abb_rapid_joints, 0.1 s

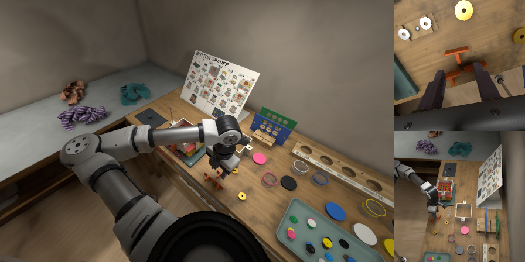R joints -67 88 87 142 89 93 -34, 540 -22 69, 0 0 -100, -65 -76 0, 42. Torso joints 602. Base. Head 10 47. Camera 248 13 593, 67 11 -73, 17 -99 0
MoveAbsJ [-66.8,88.0,87.3,141.9,88.9,93.2,-34.2], vmax, fine, tool0;
g_MoveTo 42.3;
Set_torso [601.8];
Set_base [0.0,0.0,0.0];
Set_head [9.7,47.1];

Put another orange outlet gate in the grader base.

MoveAbsJ [-66.7,87.2,87.7,141.8,89.8,93.4,-34.0], vmax, fine, tool0;
Set_head [9.8,47.0];
